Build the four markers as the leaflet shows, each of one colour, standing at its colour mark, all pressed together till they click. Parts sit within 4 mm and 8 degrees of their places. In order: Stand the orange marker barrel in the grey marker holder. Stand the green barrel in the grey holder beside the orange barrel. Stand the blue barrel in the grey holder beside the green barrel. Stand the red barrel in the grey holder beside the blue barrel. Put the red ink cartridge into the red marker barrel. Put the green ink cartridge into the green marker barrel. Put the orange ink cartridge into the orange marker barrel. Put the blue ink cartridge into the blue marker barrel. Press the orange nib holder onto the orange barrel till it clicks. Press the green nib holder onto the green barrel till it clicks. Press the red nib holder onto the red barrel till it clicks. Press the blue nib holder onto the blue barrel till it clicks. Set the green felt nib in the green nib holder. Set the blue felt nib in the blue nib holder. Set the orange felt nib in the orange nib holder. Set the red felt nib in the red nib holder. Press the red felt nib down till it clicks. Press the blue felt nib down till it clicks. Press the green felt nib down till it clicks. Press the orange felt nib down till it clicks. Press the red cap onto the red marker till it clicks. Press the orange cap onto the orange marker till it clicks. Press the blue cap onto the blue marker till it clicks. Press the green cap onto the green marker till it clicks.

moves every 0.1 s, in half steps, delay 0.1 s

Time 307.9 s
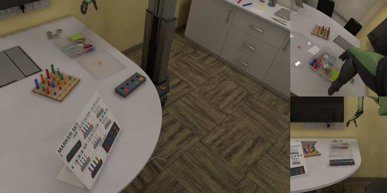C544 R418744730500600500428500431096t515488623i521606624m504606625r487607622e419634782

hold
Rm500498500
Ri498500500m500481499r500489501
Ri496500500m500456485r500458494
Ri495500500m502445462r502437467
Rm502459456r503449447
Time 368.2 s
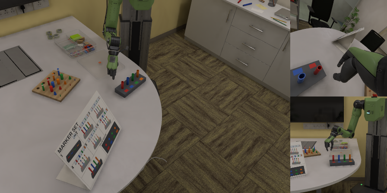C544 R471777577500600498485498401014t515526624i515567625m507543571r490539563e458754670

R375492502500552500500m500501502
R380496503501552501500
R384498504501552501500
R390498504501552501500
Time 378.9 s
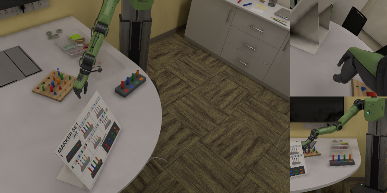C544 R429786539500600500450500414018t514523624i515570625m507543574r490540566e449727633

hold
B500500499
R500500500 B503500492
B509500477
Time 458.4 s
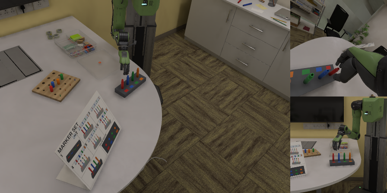C544 R490773586496600493513493401029t515525624i524569625m506569625r490540564e472758677

R421524475508544494500
R434524479505536497500
R449518485501526499500r500500501
R470510492
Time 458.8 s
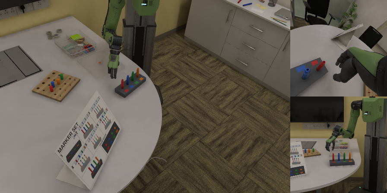C544 R474779580500600500480500402029t515524625i524569625m507569625r490540565e458755671

hold
hold
R500498500500500500500
Ri500501500
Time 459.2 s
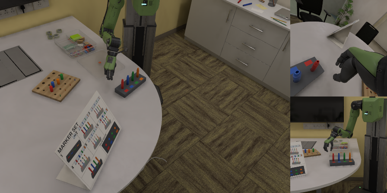C544 R470780579500600500475500403029t515524625i524569625m507569625r490540566e455754670

Rt500496501i499506502m499497498
Rt500485502i497518502m498484487
R500500500t500473500i496528500m499477470
Rt500469498i495529497m500481461
Rt500477497i494519496m501492466
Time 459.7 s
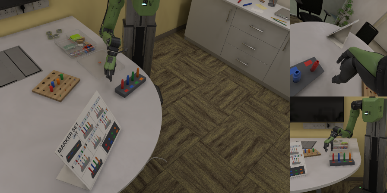C544 R470780579500600500475500403044t515510626i521587628m505553610r490540566e455754670

Rm501498484
Rm501498493
Rm500499496
R499498499500502500500t500509501i500496501m500500496
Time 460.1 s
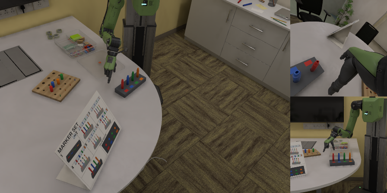C544 R470780579500600500475500403072t515488623i515606624m506544578r490540566e455754670

R486490495500508500500t500517502i500488502
R467484489500518500500t500516501i500489501
R439488481500530500500t500512500i500487500
R415494475500542500500t500511500i500488500
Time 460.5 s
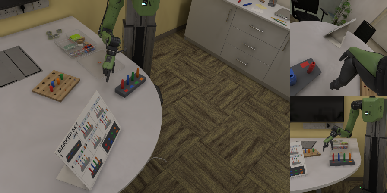C544 R467778578500600500468500405052t515502625i515595626m506544574r490540566e452753668

R400500471500550500500t500514500i500487500
R393506467500552500500t500514500i500487500
R390510467501554501500t500510500i500488500
R387512467501554501500t500508500i500488500
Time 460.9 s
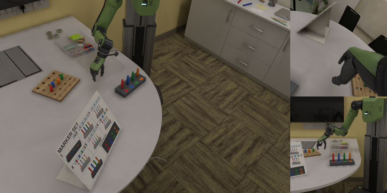C544 R447778572501600500437500422029t515518625i515579625m506544574r490540566e441748661

R383516466499552501500t500508500i500488500
R379520465499550501500t500501499i500497499
R376524465499544501500t501507498i501493498m500500498r500501498
R378526466499536501500t500500499i500499500m500500501r500501500
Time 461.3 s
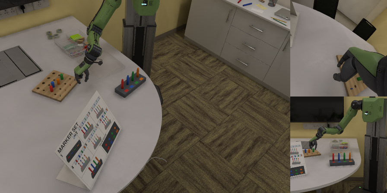C544 R422782564501600500412501453013t515526624i515566625m506544574r490540566e435741650

R383530469500524503500t500504500i500496500m500500499r500500499
R396534472500512500500t500506499i500493499m500500497r500500498
R415536478499500501500t501509498i501490497r500500497
R438536485499492501500t500497501i499503501m500500502r500500501
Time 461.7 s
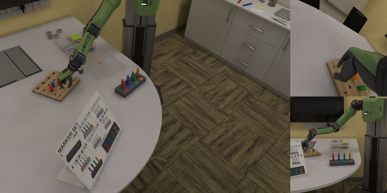C544 R397789556501600500404501471007t515530623i516562624m506544572r490540565e434734637

R466534494499488501500t500499501i500502501m500500503r500500502
R489528498499488501500t499496502i499506502m500500503r500500503
R499518501t500502500i500498500r500500501
R500506500500496500500t500499501i499502501
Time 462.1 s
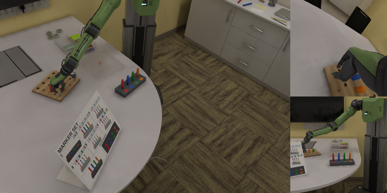C544 R388797554500600500406500465006t515531624i516562625m506543574r490540566e434731632

R500502500t500499500
hold
Ri500501500
hold
hold
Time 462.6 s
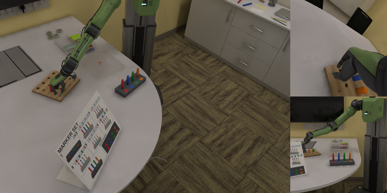C544 R388798554500600500407500464008t515530624i515564626m506544574r490540566e434731632

hold
R501514501500494500500t500504500i500494500
R501528501500488500500
R500530500500490500500t500504500i501494500
R500522500500492500500t500504500i501494500
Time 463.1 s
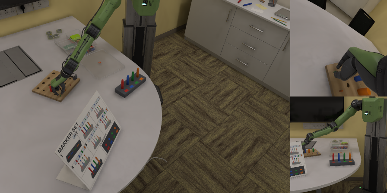C544 R388802554500600500409500459003t515533624i516559626m506544574r490540566e435731631

R501514499t500504500i501494500
R501506501500498500500t500504500i501494499
Rt500501500
Rt500504499i501494498m500500499r500500499
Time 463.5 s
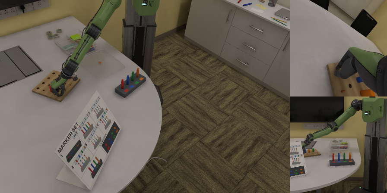C544 R388804554500600500410500456000t515536625i517554626m506544574r490540566e436731630

Rt501508497i501491497m500500497r500500497
R500502500
Rt501509497i501491497m500500497r500500497
Rm500500497r500500497
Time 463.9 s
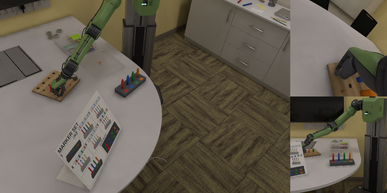C544 R388804554500600500410500456000t515537624i516552626m506544572r490540563e436731630

R500498500m500500497
R500482500500506500500m500500497r500500497
R503458500500514500500
R514434502500522500500m500500497r500501497
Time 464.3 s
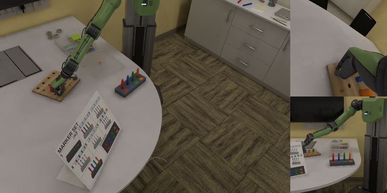C544 R388801554500600500409500459000t515537624i516552626m506544568r490541560e436731631

R534420506500522500500
R574434512500506500500m500500497r500501498
R610456517500488500500
R627470522501472499500m500501498r500501499
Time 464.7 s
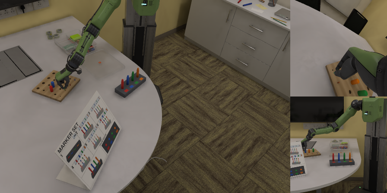C544 R400787556499600500405499467000t515537624i516552626m506544565r490542557e433733637

R630476522501460499500
R630480519501452499500
R631482518501446499500
R633484519501444499500
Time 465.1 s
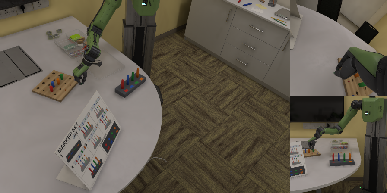C544 R427781561499600500420499440000t515537624i516552626m506545563r490542556e436741649

R632486520501444499500
R630486519501444499500
R631486518499444499500
R633488519499444499500
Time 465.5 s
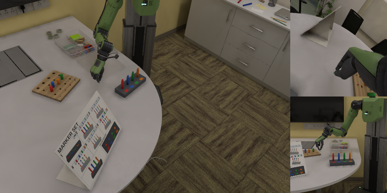C544 R454777566499600500451500413000t515537624i516552626m506545563r490543556e446749656

R634488520500444500500
R634486520500444500500
R633486522500446500500
R624488519501450499500
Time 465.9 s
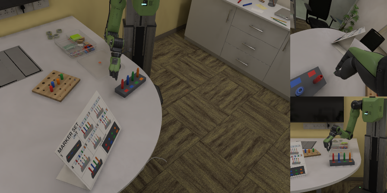C544 R482774570500600499491499400000t515537624i516552626m506545563r490543556e464755659

R609490516501456499500
R587492513500464500500
R566494510499472499500
R537496506
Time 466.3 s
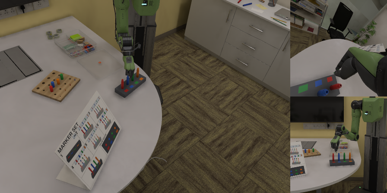C544 R503772574500600499522500402000t515537624i516552626m506545563r490543556e484757661

R514498502501496499500
hold
hold
Rt503509497r500501499 B499500500
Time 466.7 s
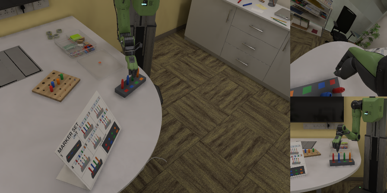C544 R506772574500600500526500403000t515537624i516552626m506545563r490543556e488757661

B490500501
B475500502
B461500502
B454500503
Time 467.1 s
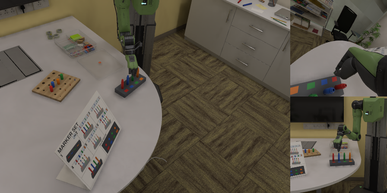C544 R506773580500600500526500403000t515537624i516552626m506545563r490543556e488757666

B456500503
B465500503
B481500502
B494500503
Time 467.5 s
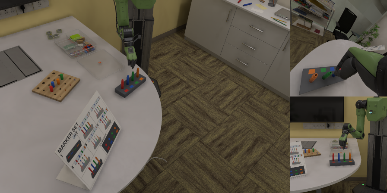C544 R504771599500600499527499404000t515537624i516552626m506545563r490543555e485757684

B501500506
B501500507
hold
hold
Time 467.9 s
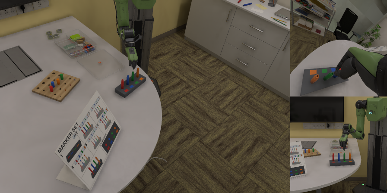C544 R506772598500600500528500404000t515537624i516552626m506545563r490543555e486757684

hold
hold
hold
hold
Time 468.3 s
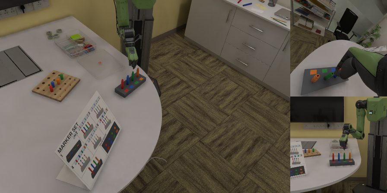C544 R506772598500600500528500404000t515537624i516552626m506545563r490543555e486757684

hold
hold
R500502497494502498500
R498506496489502498500
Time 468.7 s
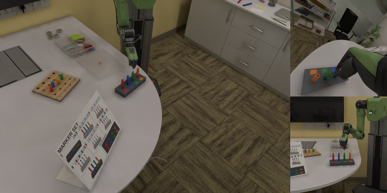C544 R506772598500600499528499404000t515537624i516552626m506545563r490543555e486757684

R497514500486502498500
R498518506486502498500
R499516504491502498500
R501512501
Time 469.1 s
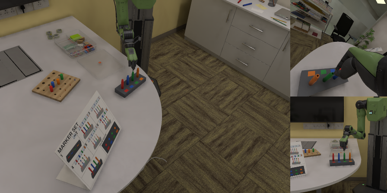C544 R505775598502599490526489404000t515537624i516552626m506545563r490543555e484758691

R501512499
R500512500
R499512501
R501510501
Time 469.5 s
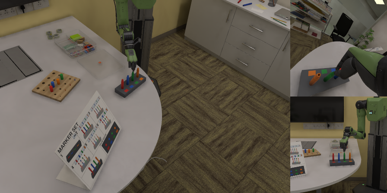C544 R505778598503599489526489404000t515537624i516552626m506545563r490543555e484758693

R500508500
R500506500
hold
hold
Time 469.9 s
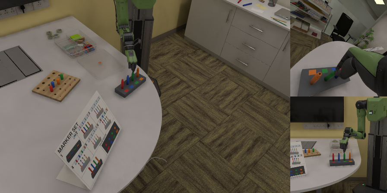C544 R505779598502599489526489404000t515537624i516552626m506545563r490543555e484758693

Rt501504499i501495499
R501500499t500501500i500499500
R501498499t500499500i500501500
R500494500t500497500i500502500
R500478500t500496500i499504500
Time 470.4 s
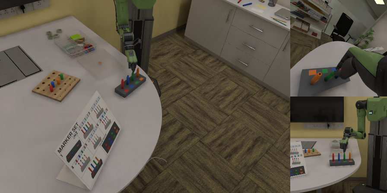C544 R506779598503599489526489404000t515536624i516553626m506545563r490543555e484758693

R497460500t501493500i498515501m500499502r500499502
R483446498500504500500t500493500i497519500m500499506r500498506
R460444500500512500500t500496500i499510498r500497506
R425466497500528500500t500501500i500501499r500498507
